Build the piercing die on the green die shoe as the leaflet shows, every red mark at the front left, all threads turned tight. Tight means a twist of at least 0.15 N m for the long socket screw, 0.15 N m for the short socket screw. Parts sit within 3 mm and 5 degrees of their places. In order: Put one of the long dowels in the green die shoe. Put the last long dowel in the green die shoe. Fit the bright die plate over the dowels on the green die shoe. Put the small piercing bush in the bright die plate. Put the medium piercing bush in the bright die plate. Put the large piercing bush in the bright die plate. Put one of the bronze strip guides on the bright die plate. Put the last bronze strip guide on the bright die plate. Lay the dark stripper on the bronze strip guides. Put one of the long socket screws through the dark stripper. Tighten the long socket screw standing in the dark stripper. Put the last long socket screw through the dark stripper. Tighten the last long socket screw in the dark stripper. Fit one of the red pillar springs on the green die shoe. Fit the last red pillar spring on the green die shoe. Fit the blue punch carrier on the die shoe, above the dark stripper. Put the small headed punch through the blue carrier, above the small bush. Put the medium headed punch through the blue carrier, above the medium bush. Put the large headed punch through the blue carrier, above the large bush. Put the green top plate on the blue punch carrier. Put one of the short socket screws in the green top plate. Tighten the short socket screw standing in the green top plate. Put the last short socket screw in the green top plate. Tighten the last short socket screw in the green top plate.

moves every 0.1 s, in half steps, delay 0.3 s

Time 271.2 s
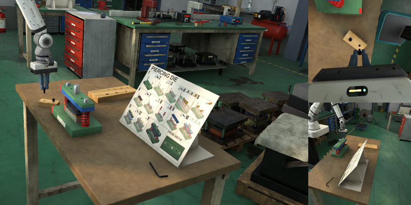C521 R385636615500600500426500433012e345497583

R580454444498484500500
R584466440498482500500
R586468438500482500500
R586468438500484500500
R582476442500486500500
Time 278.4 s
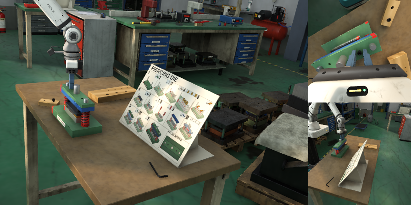C521 R423626588500600500446500584021e360502567

R500500500498380500500
R500500500500380500500
R500500500500380500500
R500500498500380500500
R500500500500380500500
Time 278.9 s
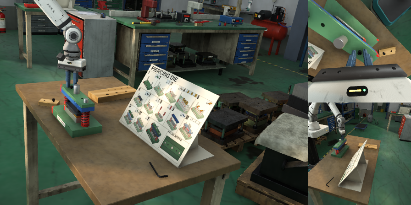C521 R423626588500600500400500499021e360502567

R500500500500380498500
R500500500500380498500
R498498500498380500500
R500498500498388500479
R500500500500430500500
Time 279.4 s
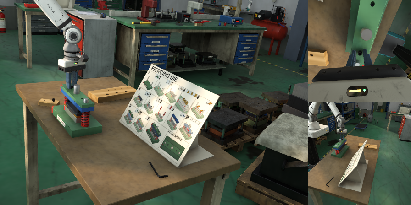C521 R423626588500600500457500409021e360502567

hold
hold
R500500500500508500500
R500500500500550500500
R500500500502596500500
